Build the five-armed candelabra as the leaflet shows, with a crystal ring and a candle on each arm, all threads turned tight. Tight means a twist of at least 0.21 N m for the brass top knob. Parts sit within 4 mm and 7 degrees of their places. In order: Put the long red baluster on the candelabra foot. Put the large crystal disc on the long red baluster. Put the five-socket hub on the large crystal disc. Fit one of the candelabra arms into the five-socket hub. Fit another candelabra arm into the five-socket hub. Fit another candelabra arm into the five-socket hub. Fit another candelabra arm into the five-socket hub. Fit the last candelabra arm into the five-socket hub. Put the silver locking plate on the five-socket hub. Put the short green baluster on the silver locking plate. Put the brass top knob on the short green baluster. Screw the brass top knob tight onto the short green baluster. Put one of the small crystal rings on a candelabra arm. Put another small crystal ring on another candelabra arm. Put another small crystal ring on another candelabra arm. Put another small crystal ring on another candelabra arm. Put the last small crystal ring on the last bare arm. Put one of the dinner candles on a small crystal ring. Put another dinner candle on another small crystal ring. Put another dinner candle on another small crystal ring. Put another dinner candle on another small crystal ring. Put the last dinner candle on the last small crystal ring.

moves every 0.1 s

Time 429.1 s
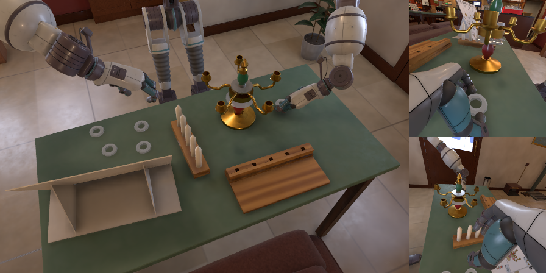C552 R450668428506594534598500482053t522521653i534594655m509595655e333578470 L583733479456579542570501571031t524478637i524407638m508446592e630621558

L499503501t500489499i501511498
Lt500489499m500500496
Lt500489497i502510496m500500496
Lm500500496
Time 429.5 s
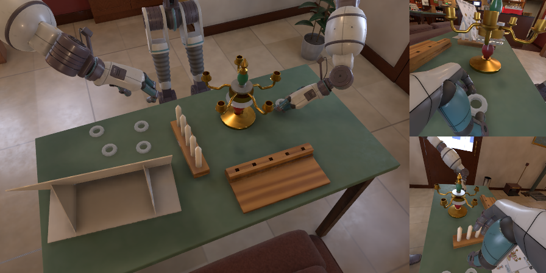C552 R450669428506594534598500482053t522521653i534594655m509595655e333578469 L583733479456579542570501571029t525477637i524408637m508446586e630621558

L499502501m500500496
L500500501i501510498m500500496
L500498501
L500490501m500500497
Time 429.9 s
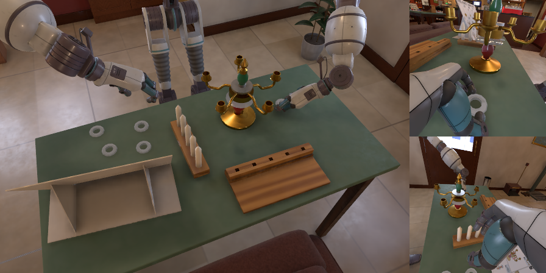C552 R450669428506594534598500482053t522521653i534594655m509595655e333578470 L583732479456579543570501571029t524476636i524408637m508446582e631621558

L500480502
L499471510t501490497i502510496m500499498e510479516
L496468522e513475526
L494467534i501510496m500498498e514475537
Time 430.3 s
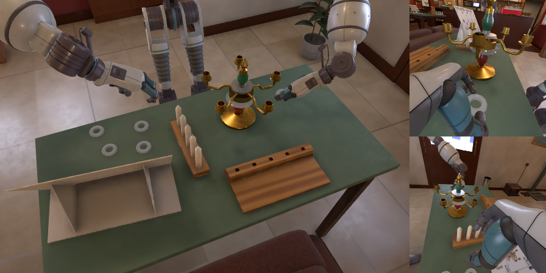C552 R450669428506594534598500482053t522521653i534594655m509595655e333578470 L582720485456579542570501571029t524476636i525408637m508445580e634613565

L491469543e513476544
L491468545499500501500e511474547
L490468545
L488468544
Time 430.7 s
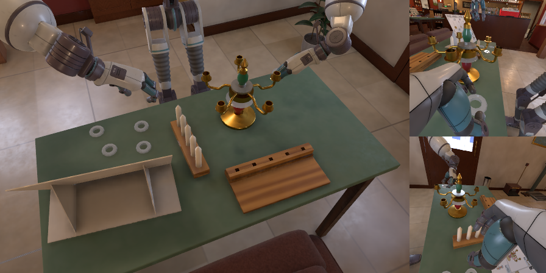C552 R450668428506594534598500482053t522521653i534594655m509595655e333578470 L578707504456580541570502571030t525476636i524408637m508444578e639603585

L485467541500501501500
L478465534
L470463523500501501500
L462465507
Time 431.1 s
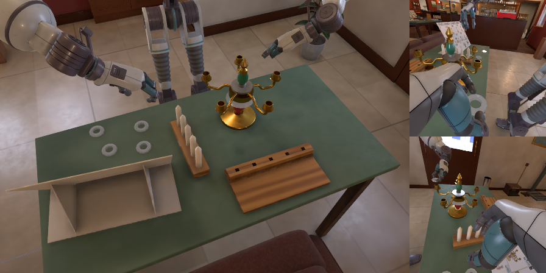C552 R450668428506594534598500482053t522521653i534594655m509595655e333578470 L567692516456580541571503571030t525476636i524408637m508444578e639595602

L458469493499500501500
L456474481e502499481
L457478473
L458480469
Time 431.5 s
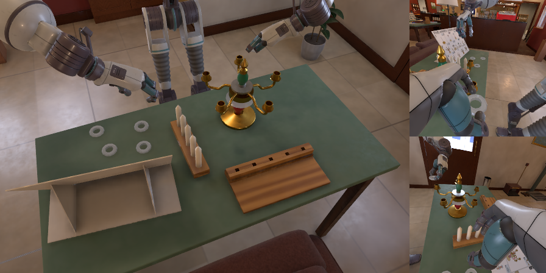C552 R450668428506594534598500482053t522521653i534594655m509595655e333578470 L549682508456581540571503570030t525476636i524408637m508444578e639595596

L459483471499501501500
L464489474
L471497480
L482506487e499505480
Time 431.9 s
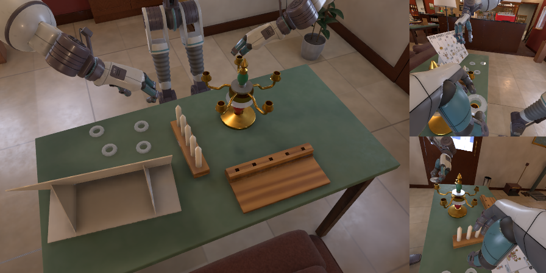C552 R450669428506594534598500482053t522521653i534594655m509595655e333578469 L535678497457581540572504570030t525476636i524408637m508444578e639598581

L493512494e499504488
L499510498e499503495
Le500501501
hold
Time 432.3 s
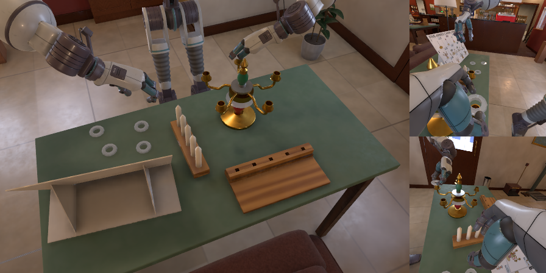C552 R450668428506594533598500482053t522521653i534594655m509595655e333578470 L535681496456581540571504570030t525476636i524408637m508444578e639599577

hold
hold
L500500500
L501501500499500501500
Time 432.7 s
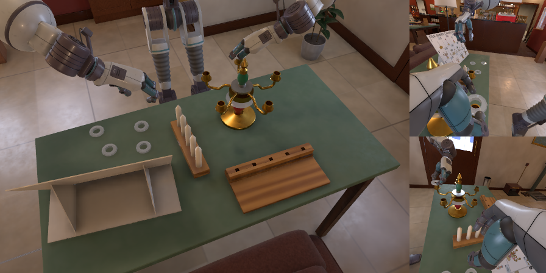C552 R450669428506594534598500482053t522521653i534594655m509595655e333578470 L535681496456581540571504570030t525476636i524408637m508444578e639599577

L502504501498500502500
L502505502497500503500
L502505502
L501504501499500502500
